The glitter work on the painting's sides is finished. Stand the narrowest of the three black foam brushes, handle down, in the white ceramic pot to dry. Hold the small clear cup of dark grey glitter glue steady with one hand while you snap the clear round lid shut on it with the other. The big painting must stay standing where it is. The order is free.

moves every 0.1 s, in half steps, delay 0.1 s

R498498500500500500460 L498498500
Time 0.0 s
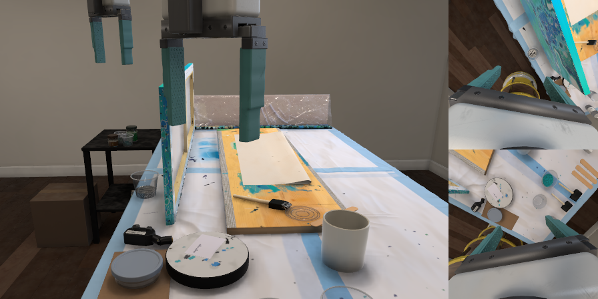C516 R494521353500600500574500432110e419417323 L431507471500600500574500433110e360428419

R499504510500504500460
R505512528500512498460 L496500499
R512520551501520496500 L496500499
R516528568501526496460
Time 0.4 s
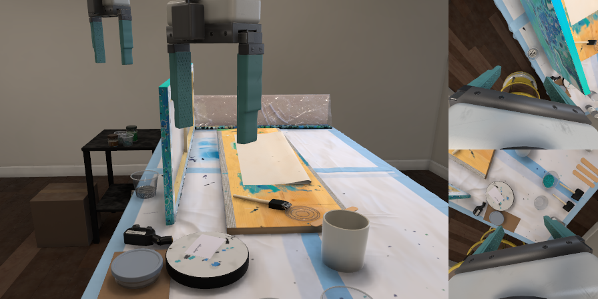C516 R496523360501600500567500426080e422419326 L431507471500600500574500433110e360428419

R518534581501532496460
R521536586501536496464
R521538588501536496500
R522538590501536494500
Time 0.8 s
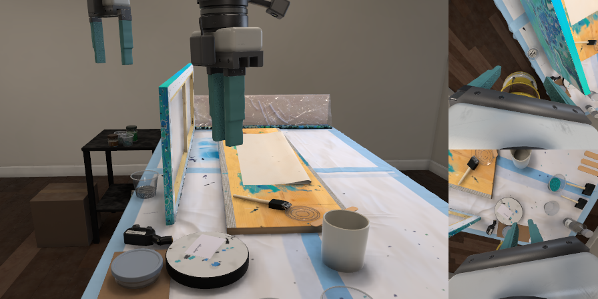C516 R501532379503600500546498411025e431424337 L431507471500600500574500433110e360428419

R522536590501536494500
R521536588501534494500
R521538588501534494500
R523538588501536494500
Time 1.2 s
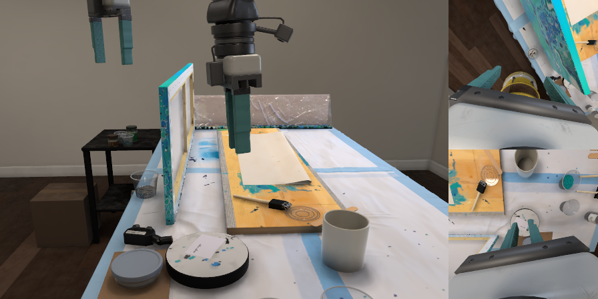C516 R506541399507600499520497402025e438433352 L431507471500600500574500433110e360428419

R523538588501536494500
R523538588501536494500
R521538588501536494500
R521538588501536494500
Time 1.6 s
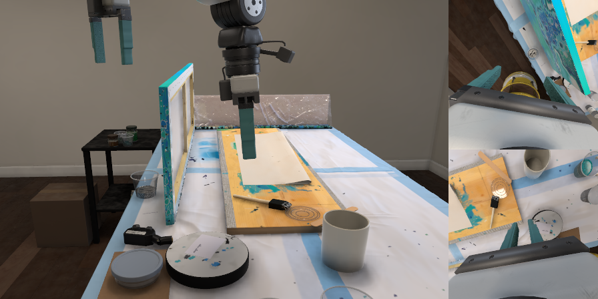C516 R512550419509600497492497400025e443446369 L431507471500600500574500433110e360427419

R521538588501536496500
R523538588501534494500
R523548578501532494500
R521562563501530496500
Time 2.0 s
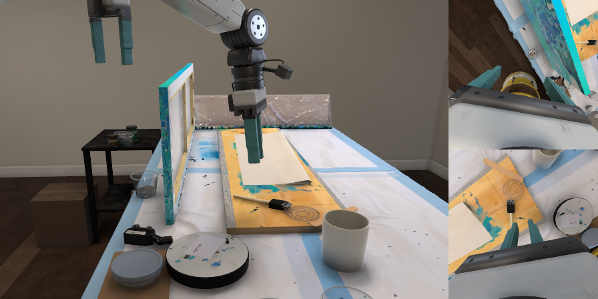C516 R517559438511599494465498406025e446467385 L431507471500600500574500433110e360427419

R518568542503524497500
R513566520503516497500
R509550506501510496500
R506536501500506498500
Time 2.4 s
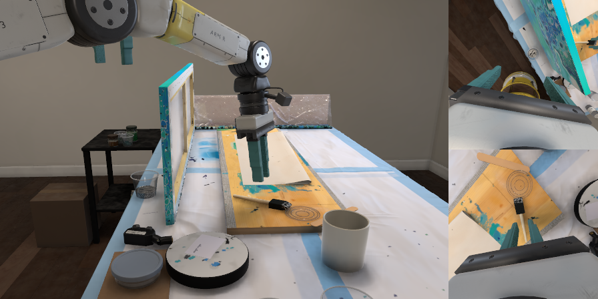C516 R520574445512599493452499412025e449485391 L431507471500600500574500433110e360427419

R502518500500504498500
R499506498
hold
hold
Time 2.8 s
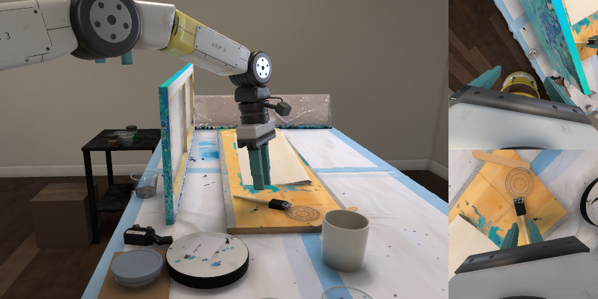C516 R521576445512599493451500413025e449487392 L431507471500600500574500433110e360427419

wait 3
R497496495
R495496495
hold
hold
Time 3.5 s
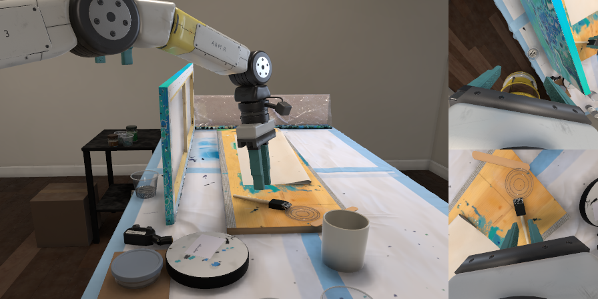C516 R521576445512599493451500413025e449486391 L431507471500600500574500433110e360427419

hold
R500516498
R503532497
R503536497
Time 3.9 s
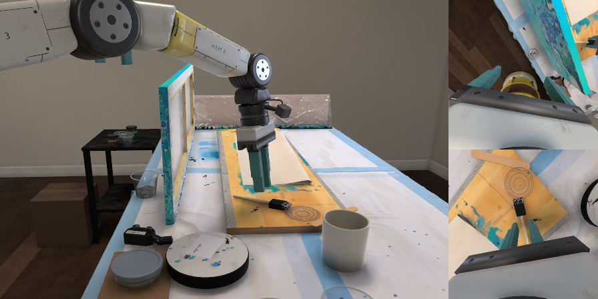C516 R521580445512599493451500413025e450489392 L431507471500600500574500433110e360427419

R500534498
R499526498
R499520496
hold
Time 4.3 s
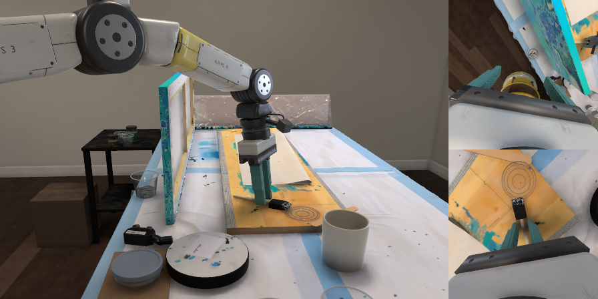C516 R522586444512599493451500413025e451494392 L431507471500600500574500433110e360427419

hold
R496498499502500500474
hold
hold
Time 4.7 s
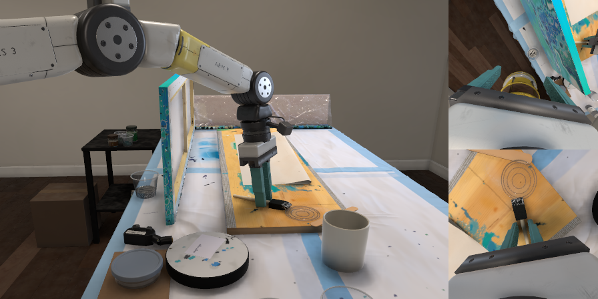C516 R522587445512599493451500413025e451494392 L431507471500600500574500433110e360427419

hold
hold
hold
hold
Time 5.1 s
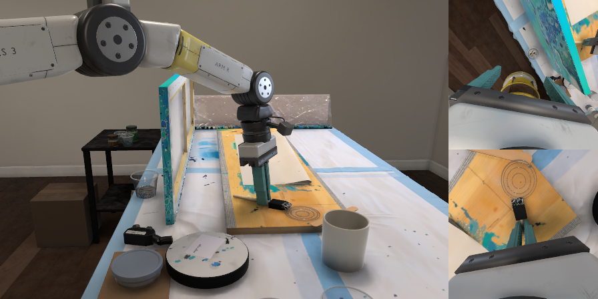C516 R522587445512599493451500413009e451494392 L431507471500600500574500433110e360427419

hold
R494476499
R495454497499500498500
R501434488498496491500
R511426474496490483500
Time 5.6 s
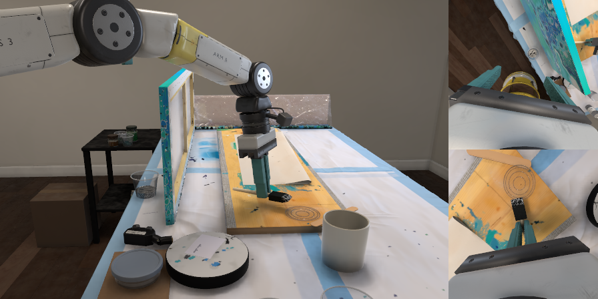C516 R522578444515599493452501412009e449485391 L431507471500600500574500433110e360427419

R525436459494486476500
R533456451493484471500
R538466448494484467500
R540464448494482467500
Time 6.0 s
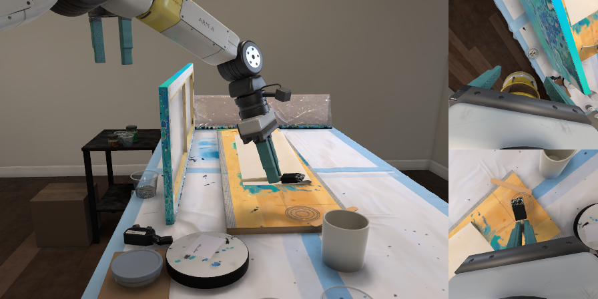C516 R529567434537593492463506407009e441467389 L431507471500600500574500433110e360427419

R540462448492482467500
R538464448492484467500
R538464450494484467500
R538462450494482467500
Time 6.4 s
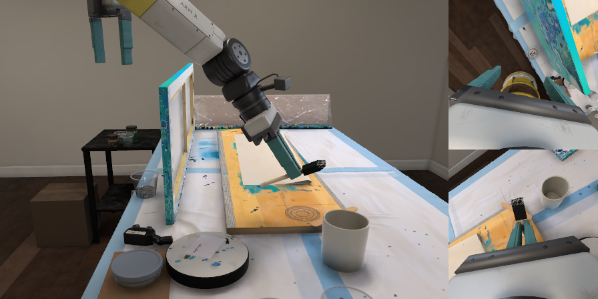C516 R539560423559580494478509403009e433457390 L431507471500600500574500433110e360427419

R538462450492482467500
R538464450492484467500
R537464452494484466500
R536464449494482466500
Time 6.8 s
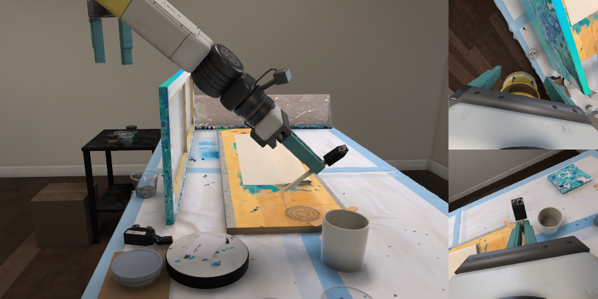C516 R547552412578563500494507400009e422460399 L431507471500600500574500433110e360428419

R536466447494482467500
R539474446493484469500e475616564
R539488446495486472500e493626552
R535500451496488476500
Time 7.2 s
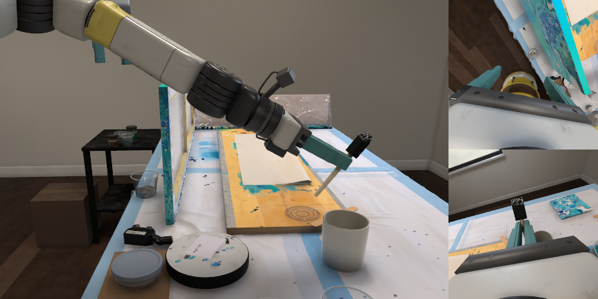C516 R556547400589545508508503400009e416481411 L431507471500600500574500433110e360427419

R527504459496492483500
R518504471499496489500
R508502485500498494500
hold
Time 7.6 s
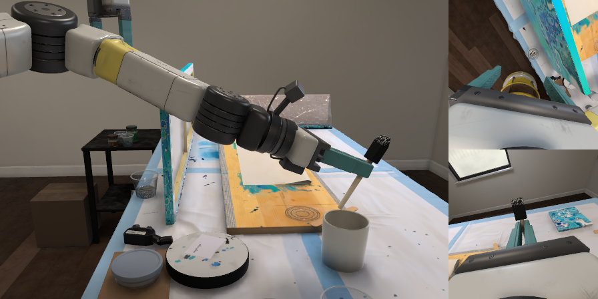C516 R560548394592536511512500401009e419493413 L431507471500600500574500433110e360427419

hold
R499500498
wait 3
R498500500
hold
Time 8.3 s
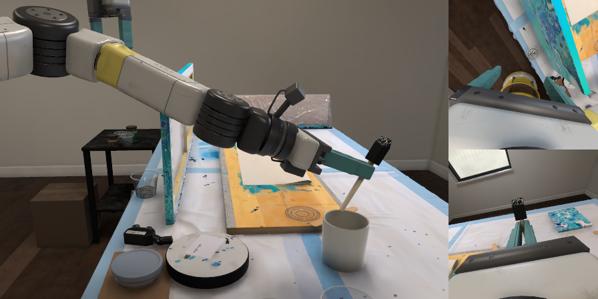C516 R560548394593536511512500401009e419494413 L431507471500600500574500433110e360427419

hold
hold
R499512498
R497530497
R492548498e498556508
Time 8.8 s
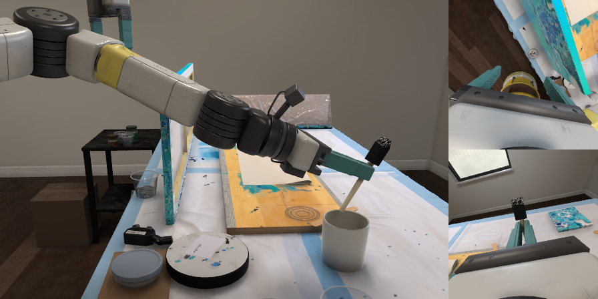C516 R560550394593536511512500401009e419497414 L431507471500600500574500433110e360427419

R490558499e496566507
R492556500e497560503
R492550498e500550502
R492540498e498542500
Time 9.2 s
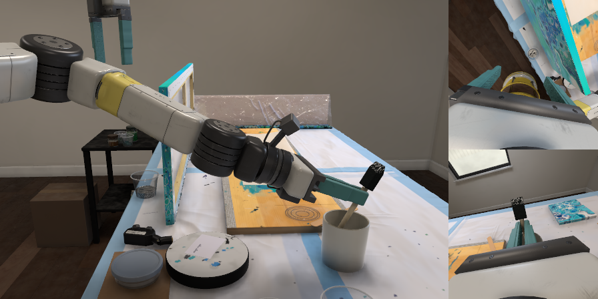C516 R559563394593536511512500401009e418509415 L431507471500600500574500433110e360427419

R494532499
R496524499
R497518497500500500524
R496508499
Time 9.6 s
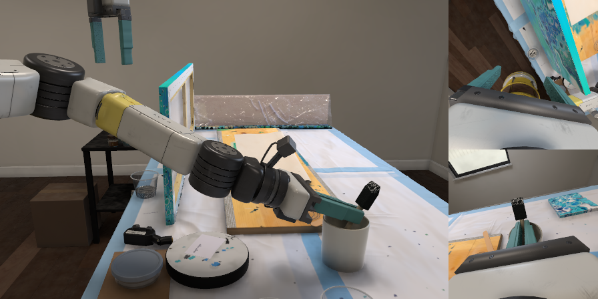C516 R558570394593536511512500401009e418515415 L431507471500600500574500433110e360427419

R498502500
hold
hold
hold
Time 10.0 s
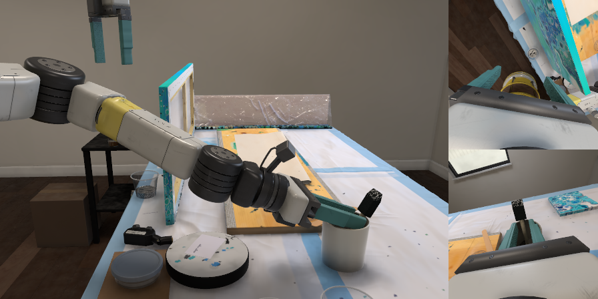C516 R558571394593536511512500401033e418515415 L431507471500600500574500433110e360427419

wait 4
R498496500
hold
hold
hold
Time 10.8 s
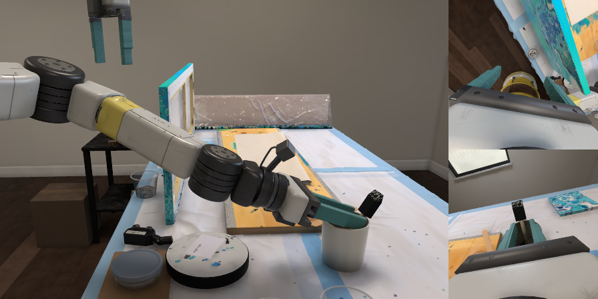C516 R558571394593536511512500401033e418515415 L431507471500600500574500433110e360427419

R486482497 L497518497503502495468
R474466497500500502500 L496540499509506490500
R466456506499500510500 L494564499515510483500
R465458516499502520500 L496582499518514478500
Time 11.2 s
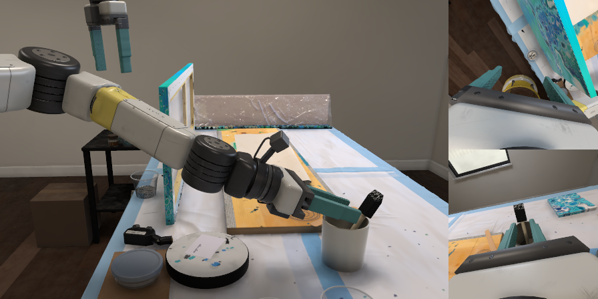C516 R553565394591539511512500401033e415505416 L431516471507600506571499429085e356425418

R473474526499504529500e515358475 L496592499521516476500
R484494531497504534500e540350450 L496596499523516475500
R490504532496502538500e566346420 L496594499522516472500
R490506532496502538540e589352387 L495588497519516474500
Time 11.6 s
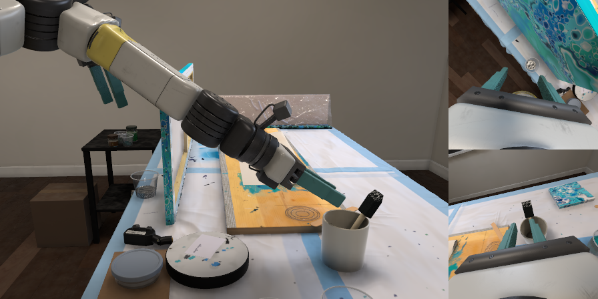C516 R549563401579561508509501400033e422473406 L430537471527594519561498421078e351423417

R490502531498502532540 L497570497516514477500
R495496528500500525540 L499550496511514480500
R495492528498500524540e596450366 L499542498509514480500
R492494531497500528540 L499544498510516478500
